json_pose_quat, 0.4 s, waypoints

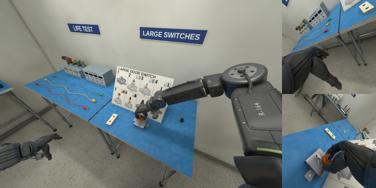R 501 -88 57, -1 -1 -100, 44 90 -1, 23, tips 11 22 104, 20 58 105, 5 57 105, -8 34 53, -18 33 48. L 416 386 36, -1 0 -100, -100 0 1, 81, tips 13 10 103, 18 -89 104, 3 -90 105, -11 -90 102, -24 -88 86. Base. Head -10 40. Camera 150 -27 565, 75 -13 -65, -17 -99 -1
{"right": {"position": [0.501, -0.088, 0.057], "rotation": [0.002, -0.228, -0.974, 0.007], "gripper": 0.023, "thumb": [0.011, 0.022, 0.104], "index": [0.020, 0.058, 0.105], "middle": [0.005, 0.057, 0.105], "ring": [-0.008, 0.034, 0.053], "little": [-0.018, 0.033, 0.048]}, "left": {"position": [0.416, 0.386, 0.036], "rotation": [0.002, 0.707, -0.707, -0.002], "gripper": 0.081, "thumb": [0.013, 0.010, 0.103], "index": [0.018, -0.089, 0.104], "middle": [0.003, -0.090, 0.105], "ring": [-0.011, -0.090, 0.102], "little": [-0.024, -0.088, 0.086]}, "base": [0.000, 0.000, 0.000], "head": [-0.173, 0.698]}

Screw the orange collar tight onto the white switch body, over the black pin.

{"right": {"position": [0.501, -0.088, 0.058], "rotation": [0.002, -0.576, -0.817, 0.005], "gripper": 0.008, "thumb": [0.015, 0.038, 0.099], "index": [0.019, 0.049, 0.102], "middle": [0.005, 0.049, 0.102], "ring": [-0.008, 0.034, 0.051], "little": [-0.018, 0.033, 0.045]}, "head": [-0.174, 0.698]}
